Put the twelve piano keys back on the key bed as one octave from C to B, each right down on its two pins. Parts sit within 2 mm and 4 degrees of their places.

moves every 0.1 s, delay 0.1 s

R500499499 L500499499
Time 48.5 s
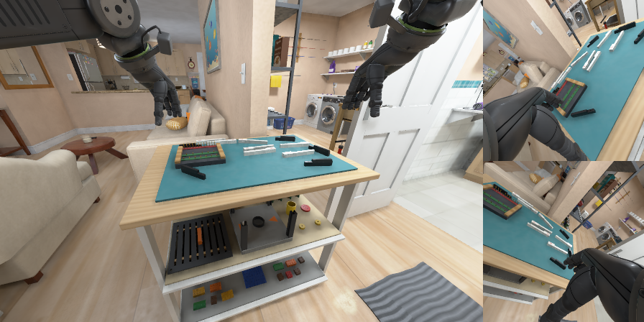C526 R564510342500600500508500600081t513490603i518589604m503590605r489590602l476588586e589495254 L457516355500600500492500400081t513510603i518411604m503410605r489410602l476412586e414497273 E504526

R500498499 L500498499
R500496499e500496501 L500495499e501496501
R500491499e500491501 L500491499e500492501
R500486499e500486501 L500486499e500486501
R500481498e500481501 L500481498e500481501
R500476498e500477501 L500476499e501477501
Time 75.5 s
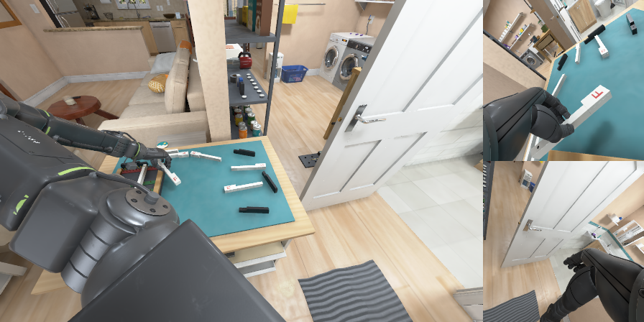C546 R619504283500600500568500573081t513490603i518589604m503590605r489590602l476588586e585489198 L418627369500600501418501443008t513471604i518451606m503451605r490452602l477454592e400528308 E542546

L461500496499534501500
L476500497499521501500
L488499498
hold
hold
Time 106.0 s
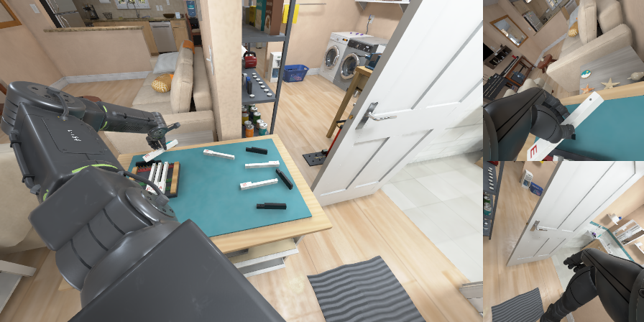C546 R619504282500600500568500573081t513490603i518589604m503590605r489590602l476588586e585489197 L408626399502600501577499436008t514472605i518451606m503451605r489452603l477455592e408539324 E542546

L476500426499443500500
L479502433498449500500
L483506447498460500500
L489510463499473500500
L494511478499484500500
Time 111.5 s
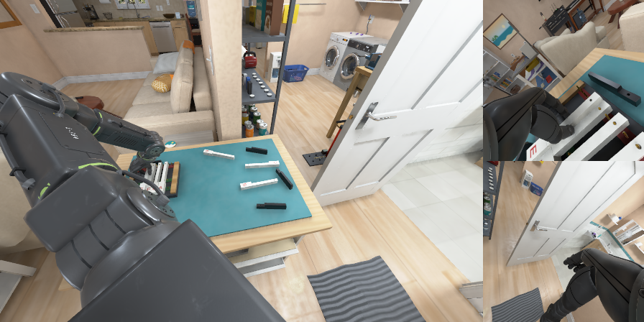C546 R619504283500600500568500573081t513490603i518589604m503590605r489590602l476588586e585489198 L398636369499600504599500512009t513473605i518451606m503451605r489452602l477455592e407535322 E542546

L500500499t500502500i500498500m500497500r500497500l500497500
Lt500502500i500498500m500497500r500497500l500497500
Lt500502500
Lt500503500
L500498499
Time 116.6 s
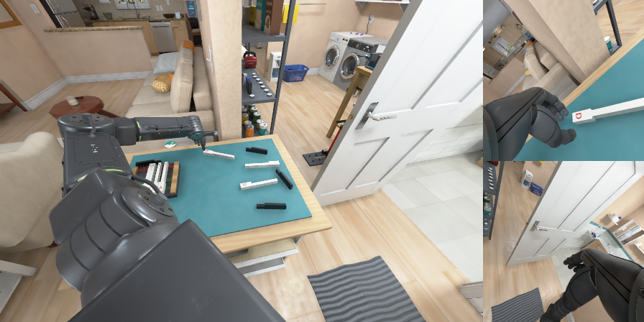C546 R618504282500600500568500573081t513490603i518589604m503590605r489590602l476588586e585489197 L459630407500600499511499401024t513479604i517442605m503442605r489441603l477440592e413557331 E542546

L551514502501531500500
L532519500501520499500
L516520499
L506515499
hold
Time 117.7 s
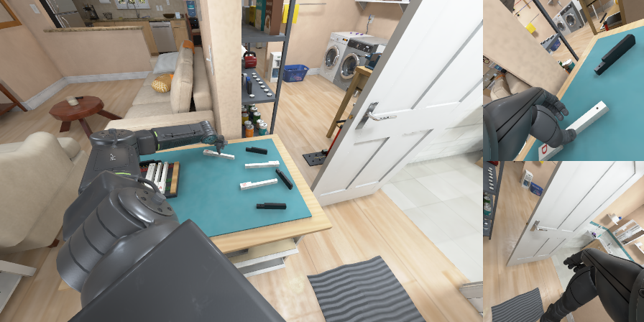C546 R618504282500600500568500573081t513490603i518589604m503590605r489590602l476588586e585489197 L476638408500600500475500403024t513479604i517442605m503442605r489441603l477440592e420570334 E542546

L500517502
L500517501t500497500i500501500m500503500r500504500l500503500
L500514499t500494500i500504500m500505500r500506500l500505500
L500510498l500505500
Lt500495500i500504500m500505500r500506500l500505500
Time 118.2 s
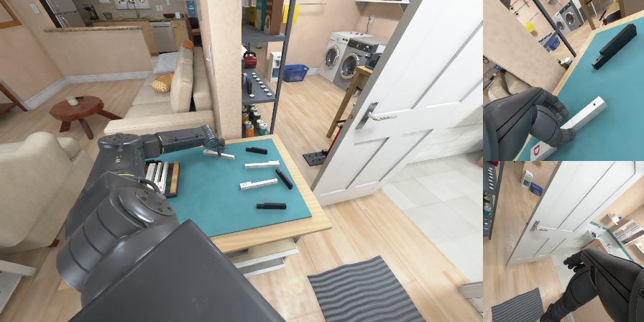C546 R618504282500600500568500573081t513490603i518589604m503590605r489590602l476588586e585489197 L476644409499600500475500403021t513477605i517443605m503445605r489444603l477442592e422574334 E542546

L500502499t500496500i500504500m500505500r500506500l500505500
L500500499t500496500i500504500m500505500r500506500l500505500
Lt500501500i500504500m500501500r500501499l500505500
Li500504500l500505500
Lt500500499i500504500l500505500
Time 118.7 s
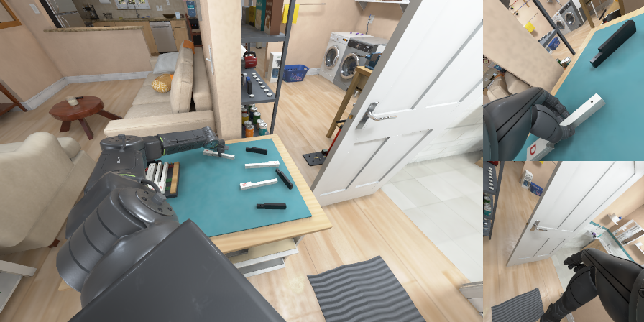C546 R618504282500600500568500573081t513490603i518589604m503590605r489590602l476588586e585489197 L476645409499600500475500403011t513474605i517449605m503450606r489450603l476450592e422575334 E542546

Li500504500l500505500
Lt500492498i500502499m501502499l501501500
Lt501486496i500504498m501504498r501501500
Lt502481494i500507497m500505498r501502499
L500493499i500508497m500505498l500499500
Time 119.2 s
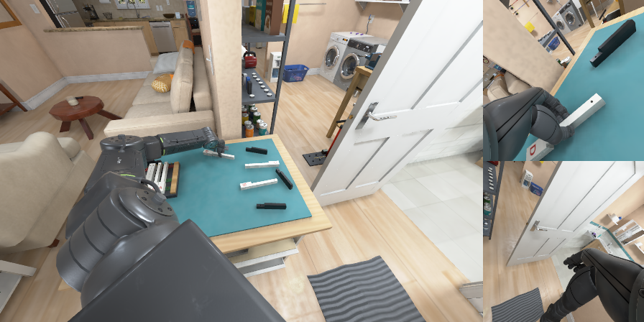C546 R618504282500600500568500573081t513490603i518589604m503590605r489590602l476588586e585489197 L476645409499600500475500403010t513473604i517451605m504450605r489450602l477455592e422575334 E542546

L500484499t501485495
L497470499500498500500i499509496
L492456499500495500500r500501500
L479451499500488500500
L460457499500479500500
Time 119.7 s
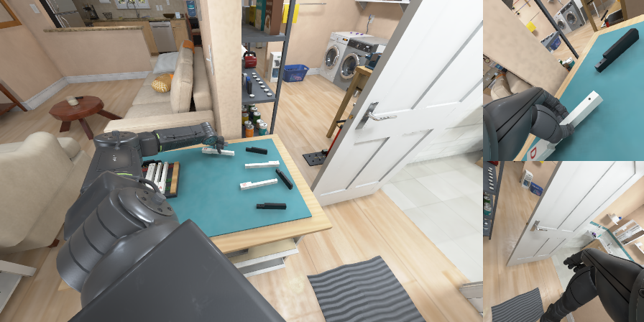C546 R618504282500600500568500573081t513490603i518589604m503590605r489590602l476588586e584489197 L475636409499600500478500402008t513471604i517450605m503451605r490451602l477454592e419567333 E542546

L441471497500469500500
L427484493500461500500
L418493488500456500500
L415497481500453500500
L415498474499452500500
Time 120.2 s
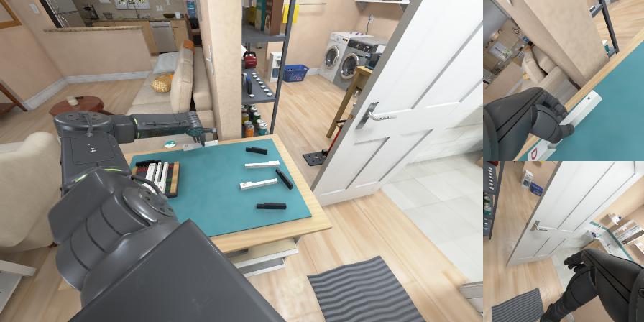C546 R618504282500600500568500573081t513490603i518589604m503590605r489590602l476588586e585489197 L449627407500600500526500403008t513471604i517450605m503451605r490451602l477454592e411550329 E542546

L417498467499451501500e491467487
L420498460499451501500e492470486
L423498454500450501500
L427499447500450501500
L431499441499449501500
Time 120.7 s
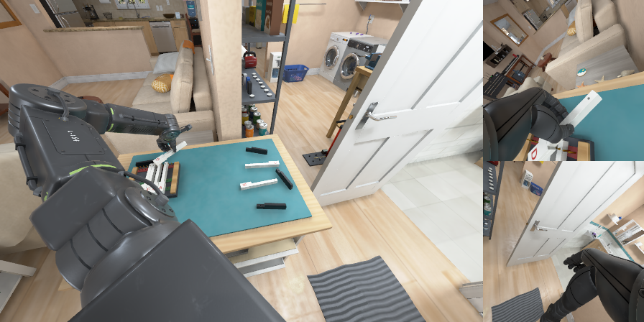C546 R619504282500600500568500573081t513490603i518589604m503590605r489590602l476588586e585489197 L419626396501600499577499436008t513471604i517450605m503451605r490451602l477454592e408539324 E542546

L439499439499450500500
L448500440499453500500
L461504449499462501500
L474510463499473501500
L486511477499484501500
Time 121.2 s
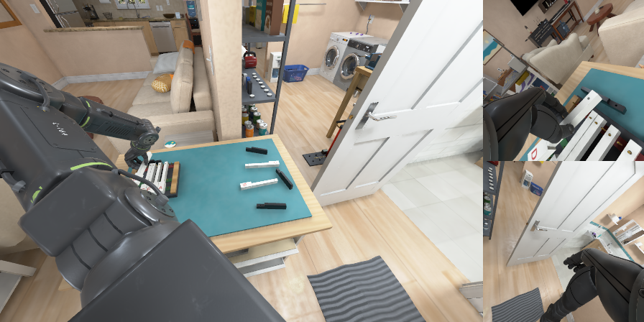C546 R619504283500600500568500573081t513490603i518589604m503590605r489590602l476588586e585489198 L394627373502600500600498498008t513471604i517450605m503451605r490451602l477454592e407530319 E542546

L494509488
hold
hold
hold
Lt499485495m500505498r500501500
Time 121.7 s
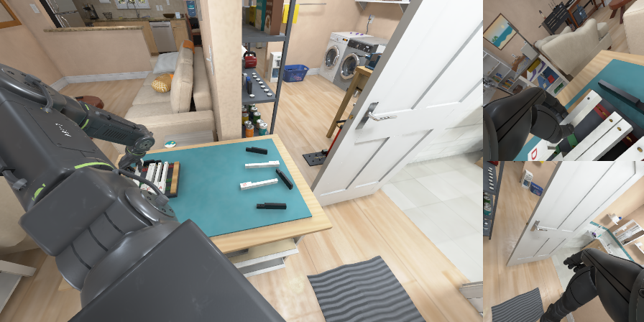C546 R619504283500600500568500573081t513490603i518589604m503590605r489590602l476588586e585489198 L391630368501600500599499512008t513471604i517450605m503451605r490451602l477454592e407531319 E542546

L500499499
L500500500498502499500
L501501500496503499500
L501502500
L501503499r500502499
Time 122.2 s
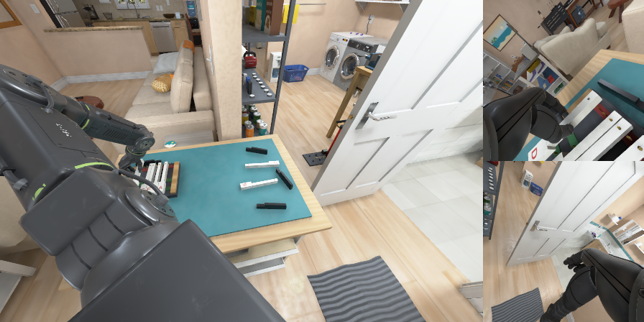C546 R619504283500600500568500573081t513490603i518589604m503590605r489590602l476588586e585489198 L391631368502600497599498510008t513471604i517450605m503451605r490451602l477454592e407532320 E542546

L500503499
L500503498
L500504499499500499500
L500505499
hold
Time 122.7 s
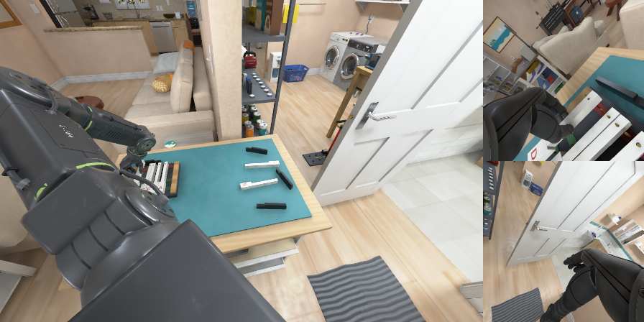C546 R619504283500600500568500573081t513490603i518589604m503590605r489590602l476588586e585489198 L391632368502600496600498510008t513471604i517450605m503451605r490451602l477454592e407533320 E542546

hold
hold
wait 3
L500500499
L500503498
L500505498501500500500
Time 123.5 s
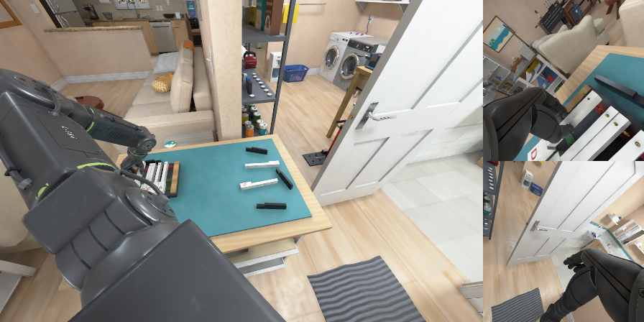C546 R619504283500600500568500573081t513490603i518589604m503590605r489590602l476588586e585489198 L391633368503600495599498510008t513471604i517450605m503451605r490451602l477454592e407534321 E542546

L500506498
L500506499
L500506499
L500507499
L500507498
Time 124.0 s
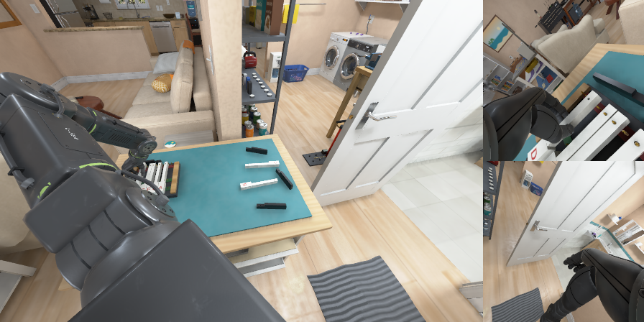C546 R619504283500600500568500573081t513490603i518589604m503590605r489590602l476588586e585489198 L391636368503600496600498510008t513471604i517450605m503451605r490451602l477454592e407535322 E542546

L500506498
L500505499
hold
hold
hold
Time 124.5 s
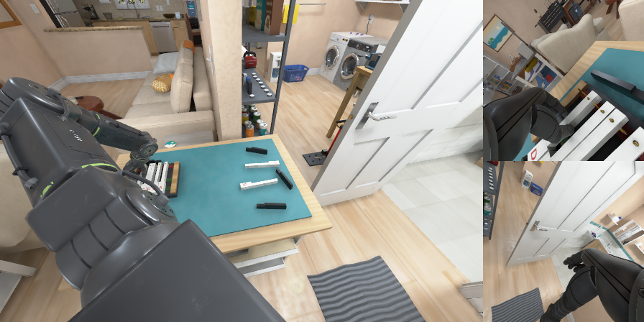C546 R619504283500600500568500573081t513490603i518589604m503590605r489590602l476588586e585489198 L391639368503600496599498510008t513471604i517450605m503451605r490451602l477454592e407537323 E542546

hold
L501500498t500492498i500505499m500503499r500501500
Lt500499500i500501500m500501500r500501500
L500499498t500501500i500499500m500499500r500499500l500499500
L500497499t500501500i500498500m500498500r500498500l500498500
L500490499t500501500m500498500r500497500l500497500
L500481500t500499500i500501500m500501500r500499500l500499500
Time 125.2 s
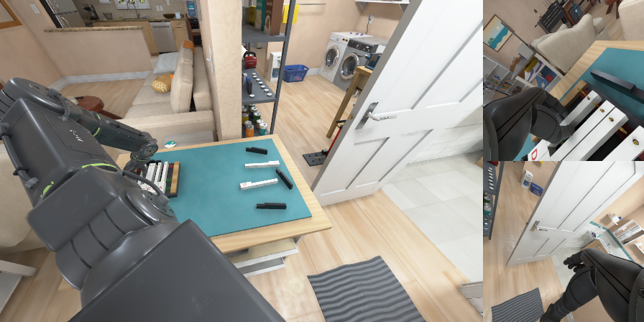C546 R619504283500600500568500573081t513490603i518589604m503590605r489590602l476588586e585489198 L391639368503600496599498510012t513474605i517449605m503450605r490450602l477453592e407538323 E542546

L502472503501503500500t500504500i500496500m500496500r500496500l500496500
L506469509501508500500t500506500i500494500m500493500r500493500l500493500
L514476523500520500500l499489500
L523487538500531501500i501497500l500492500
L535495551500542501500i501499500l500495500
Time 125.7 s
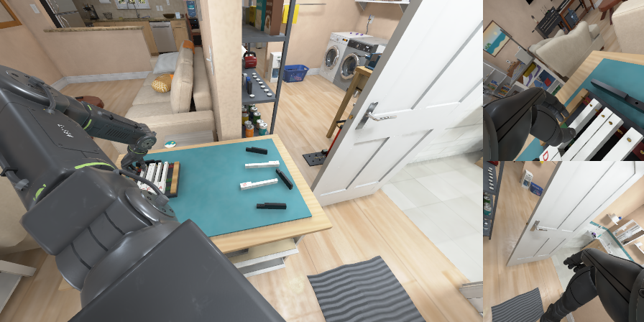C546 R619504283500600500568500573081t513490603i518589604m503590605r489590602l476588586e585489198 L394629373502600496600498497024t513479605i517443605m503443605r489443602l477443592e407532321 E542546

L546499558501548500500
L555499558501552500500l500499500
L562499555502553500500
L567499549502553500500
L571499543502552499500
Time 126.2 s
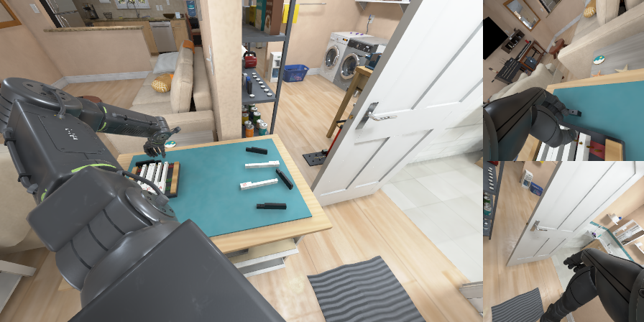C546 R619504283500600500568500573081t513490603i518589604m503590605r489590602l476588586e585489197 L411629393499600495580498440025t513480605i518442605m503442605r489442602l477440592e408539324 E542546

L575499537502552499500
L579499530501551499500
L581499522501551499500
L583499515501552499500
L584499507502552498500
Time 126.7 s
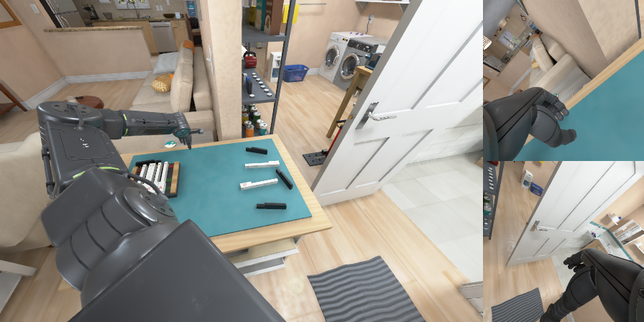C546 R619504283500600500568500573081t513490603i518589604m503590605r489590602l476588586e585489197 L442629408496600497519498402025t513480605i518442605m503442605r489442602l477440592e411551329 E542546

L585499500501553498500
L584499492501553498500
L584499485501555498500
L582500477500556498500
L580499470500557498500
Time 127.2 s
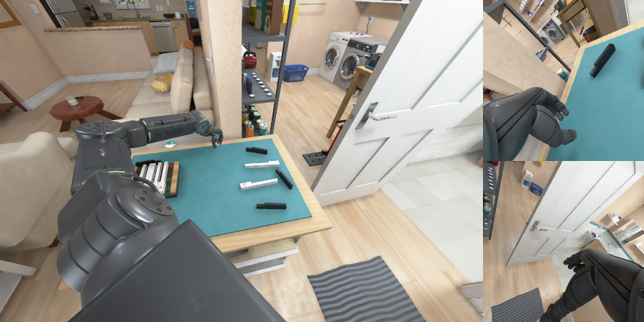C546 R618504282500600500568500573081t513490603i518589604m503590605r489590602l476588586e585489197 L479629407496600500440498420025t513480605i518442605m503442605r489442602l477440592e420567334 E542546

L576499461500559498500
L571499455500561498500
L563499449499562499500e539523513
L555499446499562499500e541520513
L546499445498562499500e542516512
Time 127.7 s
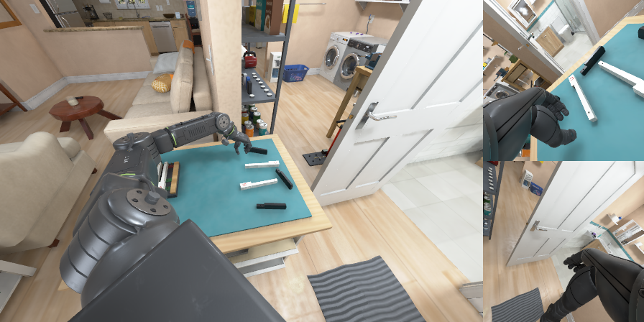C546 R618504282500600500568500573081t513490603i518589604m503590605r489590602l476588586e584489197 L506629393498600502402498483025t513480605i518442605m503442605r489442602l477440592e431577338 E542546

L538499445498563499500e542508513
L529499447498563499500e540495516
L522499450498562500500e540483518
L515499456498559500500e539467520
L510501463498555501500e540456519
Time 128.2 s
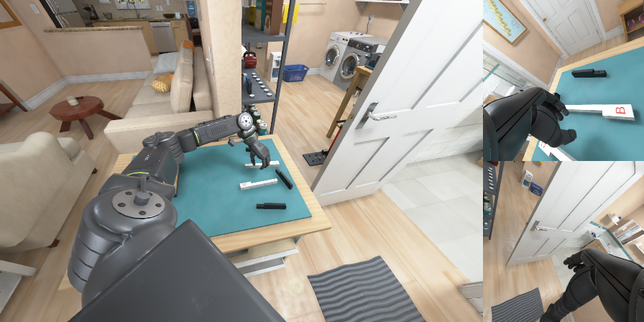C546 R618504282500600500568500573081t513490603i518589604m503590605r489590602l476588586e584489197 L521629369500600502430498572025t513480605i518442605m503442605r489442602l477440592e449575345 E542546

L504508474499543501500e536461515
L500517484499531501500e532477509
L498522492499518501500e525491504
L498522496e519498502
L499515498e511500500
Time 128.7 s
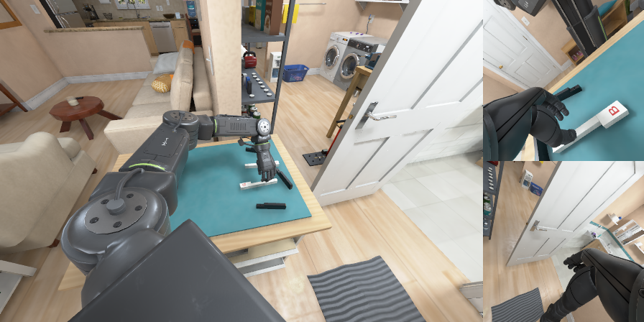C546 R618504282500600500568500573081t513490603i518589604m503590605r489590602l476588586e584489197 L523634361500600501473499596025t513480605i518442605m503442605r489442602l477440592e459566349 E542546

L499508499e506500500
hold
hold
hold
hold
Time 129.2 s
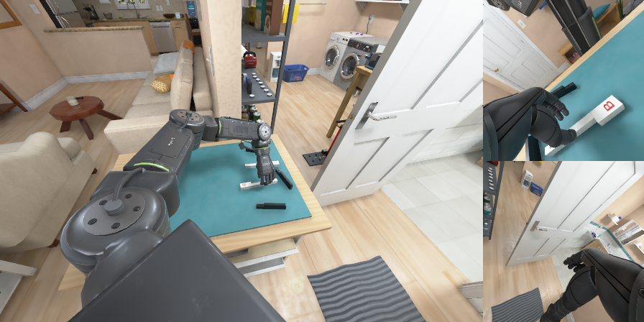C546 R618504282500600500568500573081t513490603i518589604m503590605r489590602l476588586e584489197 L523638360499600501476499597025t513480605i518442605m503442605r489442602l477440592e462566349 E542546

L500505500
L500512500e509502500
L500516500e511503500
L500516500500500499500t500496500i500502500m501503500r500502500l500503500
L499513500t500494500i500504500m501505500r500504500l500505500
L499510499i500504500m500505500r500504500l500505500
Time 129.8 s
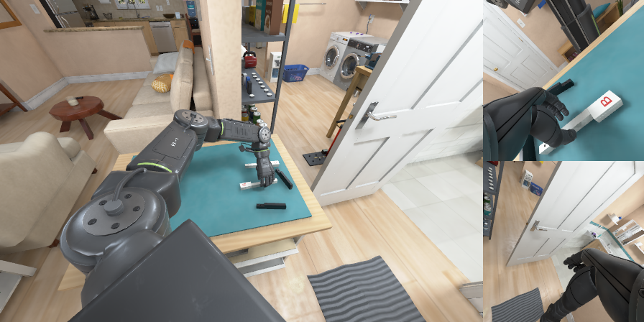C546 R618504282500600500568500573081t513490603i518589604m503590605r489590602l476588586e584489197 L523643361500600500476500597022t513478605i518443605m503443605r490443602l477441592e465567349 E542546

Lt500495500i500504500m500505500r500504500l500505500
Lt500495500i500505500m500505500r500504500l500505500
Lt500495500m500505500r500504500l500505500
Lt500498500i500505500m500506500r500504500l500505500
Lt500500499i500505500m500500499r500505500l500505500
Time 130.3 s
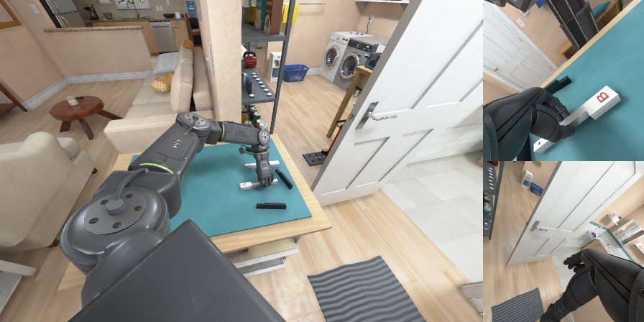C546 R618504282500600500568500573081t513490603i518589604m503590605r489590602l476588586e584489197 L523645361500600500476500597010t513472605i518450605m503450606r489449602l477449592e465568349 E542546

Lt500496499i500501500m500502499r501500500l500505500
Lt500488497i500502499m500502499r500501500
Lt501482495i499504498m500505499r500501500
Lt502480493i499508497m500506498r500502499
Lm500507497r500503499
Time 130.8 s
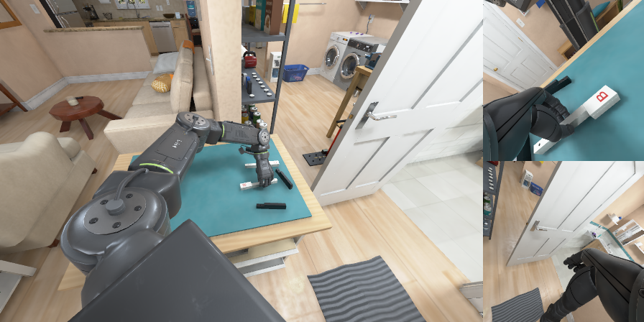C546 R618504282500600500568500573081t513490603i518589604m503590605r489590602l476588586e584489197 L523645361500600500476500597008t513471605i518450606m503450606r489450603l477455592e465568349 E542546

L500495499i500509496r500504499
L500487499m501507497r500502499
L498473500500499500500t500483494i500510496r500502499
L495459502500497500500e486476503
L485453507500493500500e478470503
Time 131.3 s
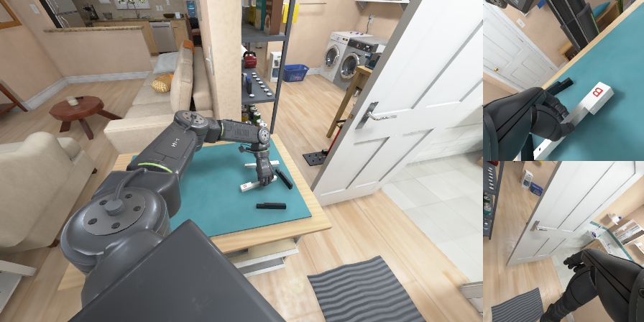C546 R618504282500600500568500573081t513490603i518589604m503590605r489590602l476588586e584489197 L523642361500600500476500597007t514470605i518450605m503451606r489452602l477455592e463566349 E542546

L471456515500487500500e467471500
L454468522499480500500
L439482527499474500500
L429493527499470500500
L423497526500468501500
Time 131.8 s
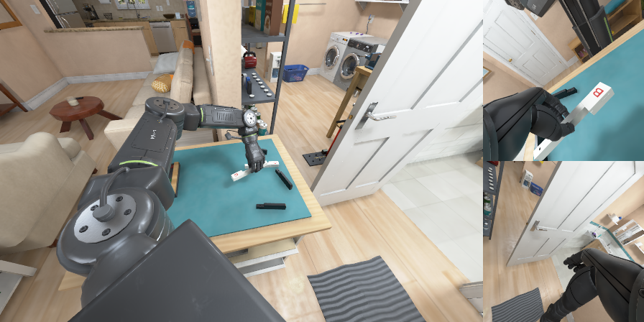C546 R618505282500600500568500573081t513490603i518589604m503590605r489590602l476588586e584489197 L510627368500600500457500590007t514470605i518450605m504451606r489452602l477455592e447557348 E542546

L420499521500467501500
L419498516500467501500t498483494m500507497r500501500
L418498511500467500500
L418498505500467500500
L417499500500467500500
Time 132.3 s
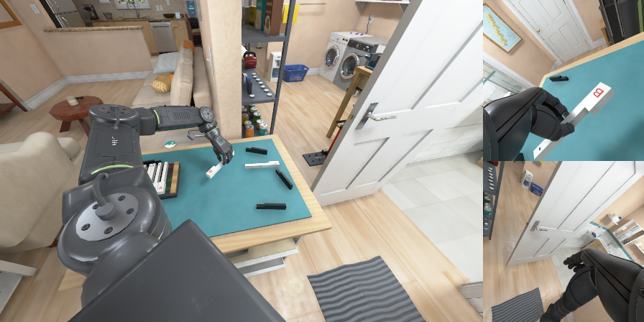C546 R618504282500600500568500573081t513490603i518589604m503590605r489590602l476588586e585489197 L474626378500600500418500557007t514470605i518450605m503451606r489452602l477455592e417556334 E542546

L418499495500468500500e454497453
L418499490500468500500e457499450
L419498485500468500500e460499446
L424499481500469500500e466499448
L432501479499473500500e473499452
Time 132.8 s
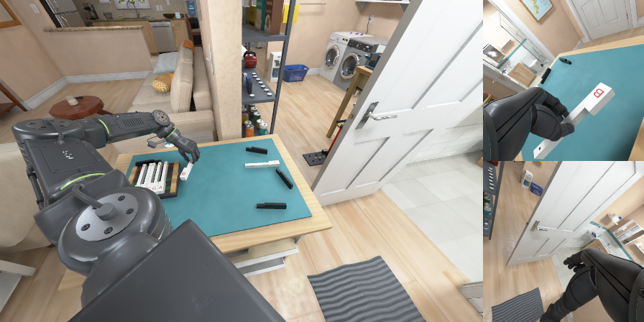C546 R619504282500600500568500573081t513490603i518589604m503590605r489590602l476588586e585489198 L444625377501600500402501518007t514471605i518450605m503451606r489452602l477455592e402554318 E542546

L447505481500479500500
L465510486500485500500
L480511491
hold
hold
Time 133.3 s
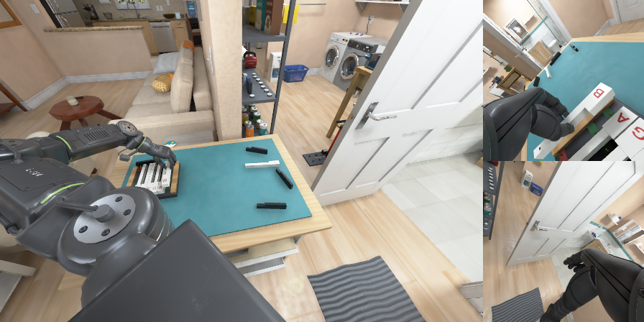C546 R619504283500600500568500573081t513490603i518589604m503590605r489590602l476588586e585489198 L423628371501600500401501488007t514471605i518450605m503451606r489452602l477455592e394554304 E542546

hold
hold
Lt498483494
hold
L500500500500501501500
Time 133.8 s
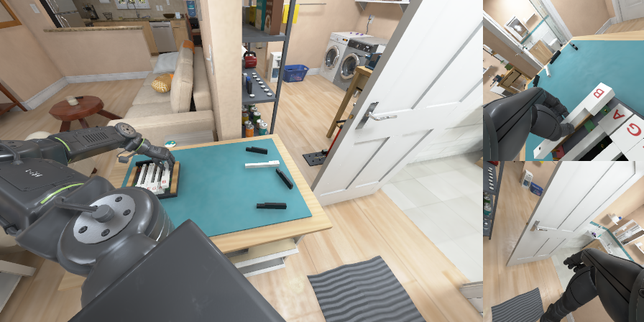C546 R619504283500600500568500573081t513490603i518589604m503590605r489590602l476588586e585489198 L422629371501600500401501488007t513471605i518450605m503451606r489452602l477455592e394554304 E542546

L500502501499503501500
L499504501499504501500
L500504501
L500503500
L500503499
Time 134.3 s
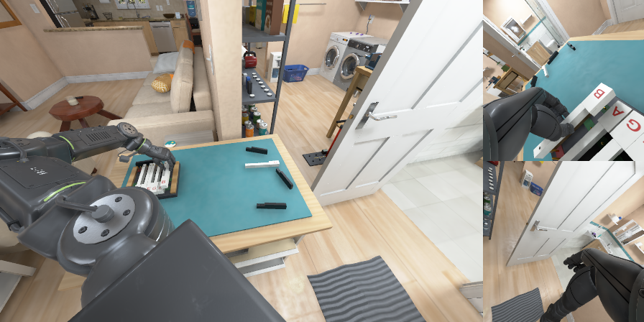C546 R619504283500600500568500573081t513490603i518589604m503590605r489590602l476588586e585489198 L422631371500600499400500491007t513471605i518450605m503451606r489451602l477455592e395555306 E542546

L500503498499500500500
L500505499
L500504499499500500500t498483493m501508496
hold
hold
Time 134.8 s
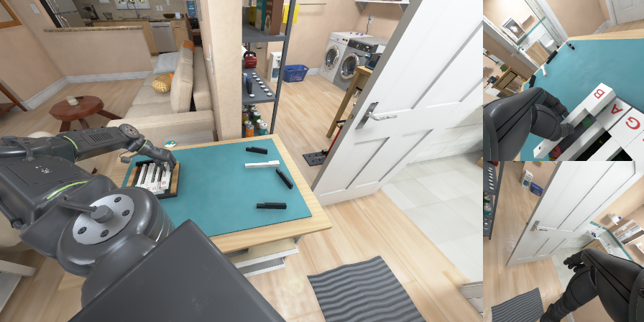C546 R619504283500600500568500573081t513490603i518589604m503590605r489590602l476588586e585489198 L422633371500600498400500491007t513471605i518450605m503451605r489451602l477455592e396555308 E542546

L500499499
hold
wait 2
L500499499500499499500
L500500499500498499500
L500502498
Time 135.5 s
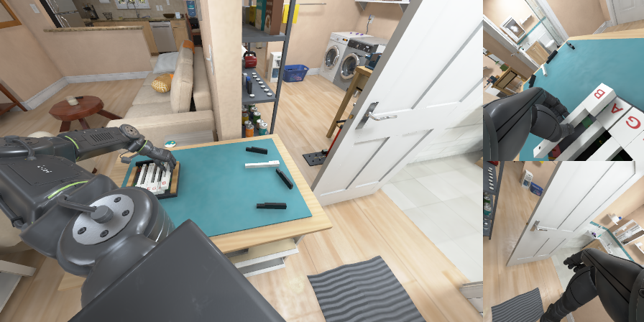C546 R619504283500600500568500573081t513490603i518589604m503590605r489590602l476588586e585489198 L422633371501600498400501491007t513471605i518451605m504451605r489451602l477455592e396555308 E542546

L500504498501499500500
L500505498502500500500
L500506498
L500506498501501500500
L500506499
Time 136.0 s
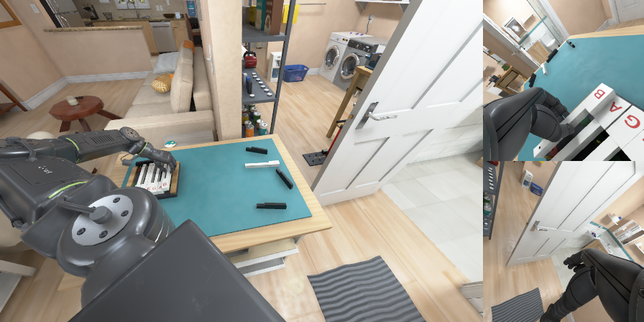C546 R619504283500600500568500573081t513490603i518589604m503590605r489590602l476588586e585489198 L422635371501600499401501490007t513471605i518451605m504451605r489451602l477455592e395556307 E542546

L500507499
L500507499
L500506498501500501500
hold
Lt498483494i499509497r501502499
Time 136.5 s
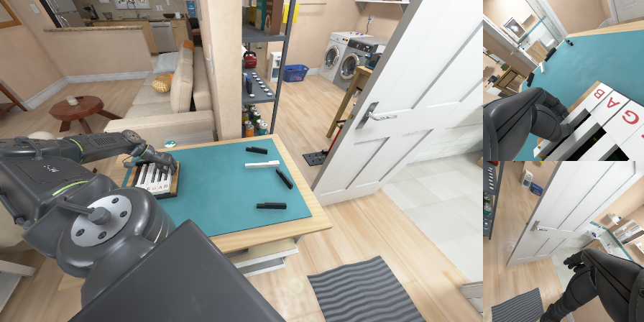C546 R619504283500600500568500573081t513490603i518589604m503590605r489590602l476588586e585489198 L422638371501600500400500491007t513471605i518451605m504451605r489451602l477455592e396557309 E542546

hold
L500499499
hold
Li500508497r500501500
L500500499t499492498i500504499m500503499
Lt500501500i500499500m500499500r500499500
Ll500499500
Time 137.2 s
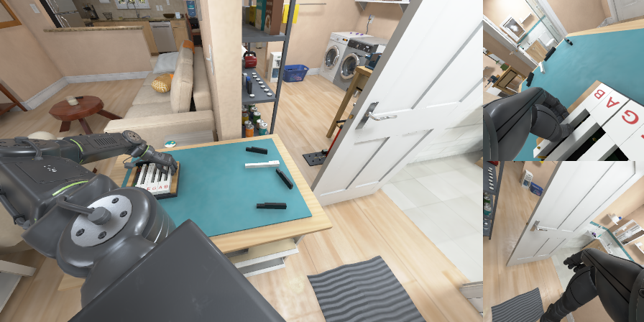C546 R619504283500600500568500573081t513490603i518589604m503590605r489590602l476588586e585489198 L422638371500600500400500491008t513472605i517451605m504451605r490452602l477455592e396557309 E542546

L500499499t500501500i500498500m500498500r500498500l500498500
L500493499t500502500i500497500m500498500r500497500l500497500
L500485499t500501500i500499500m500499500r500499500
L503476501500499499500t499506500i500495500m500495500r500495500l500494500
L507471503500497499500t500506499i500494500m500493500r500493500l500489500
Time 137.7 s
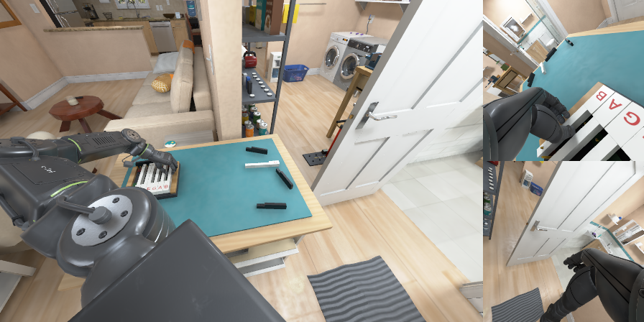C546 R619504283500600500568500573081t513490603i518589604m503590605r489590602l476588586e585489198 L422635371500600500400500490014t513475605i517447605m504448605r490449602l477451592e395556307 E542546

L519474511500493500500
L534483521500487500500l500492500
L549492531500481500500t500501500r500498500
L561497537500477500500
L569499538501474500500
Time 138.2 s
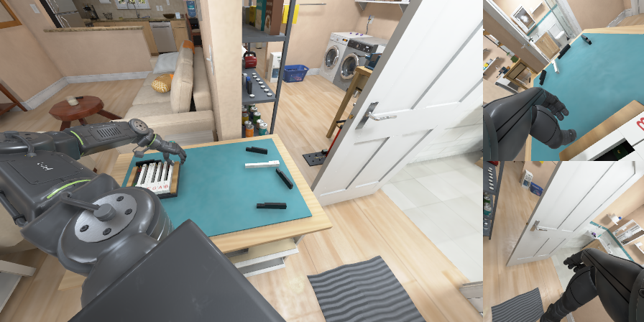C546 R619504283500600500568500573081t513490603i518589604m503590605r489590602l476588586e585489198 L434628379500600499403500475025t513480604i517442605m504442605r490442602l477440592e396554309 E542546

L574499537501472500500
L577499534501470500500
L579498531501469499500
L581499526501469499500
L583498521502468499500
